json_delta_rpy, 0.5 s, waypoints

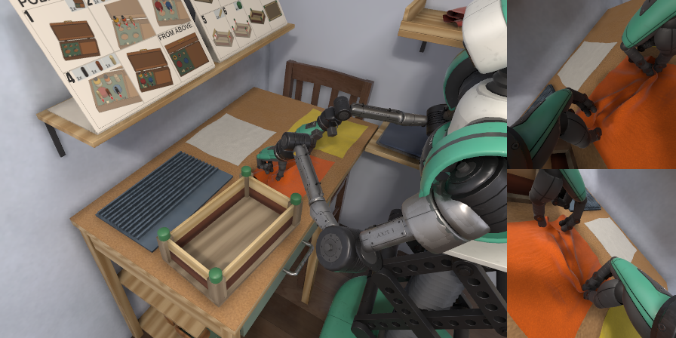R 474 -218 817, 0 -1 -100, 98 22 0, 0, tips 15 37 125, 24 47 125, 7 51 127, -10 43 56, -22 42 51. L 516 -59 833, 0 1 -100, -89 46 1, 30, tips 15 -25 124, 23 -70 125, 6 -70 125, -10 -40 66, -21 -39 60. Base. Camera 177 732 1585, 35 -67 -65, -89 -46 0

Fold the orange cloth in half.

{"right": {"position": {"x": -0.2, "y": -0.4, "z": -2.9}, "rotation": {"roll": 0.0, "pitch": 0.1, "yaw": 0.0}, "thumb": {"thumb_x": 6.1, "thumb_y": 44.0, "thumb_z": -24.0}, "index": {"index_x": -8.2, "index_y": -19.4, "index_z": -10.2}, "middle": {"middle_x": -2.8, "middle_y": -22.4, "middle_z": -14.1}, "ring": {"ring_x": -0.1, "ring_y": 0.2, "ring_z": -0.2}, "little": {"little_x": 0.3, "little_y": 0.0, "little_z": 0.0}}, "left": {"position": {"x": 0.2, "y": 0.2, "z": -17.1}, "grip": 0.34, "thumb": {"thumb_x": 0.1, "thumb_y": 1.9, "thumb_z": 0.3}, "index": {"index_x": 0.2, "index_y": 0.6, "index_z": 0.0}, "middle": {"middle_x": -0.1, "middle_y": -0.8, "middle_z": 0.2}, "ring": {"ring_x": 0.0, "ring_y": 0.0, "ring_z": -0.7}, "little": {"little_x": 0.2, "little_y": 0.0, "little_z": 0.4}}, "base": {"forward": -0.2, "left": -0.2, "turn_left": 0.0}}
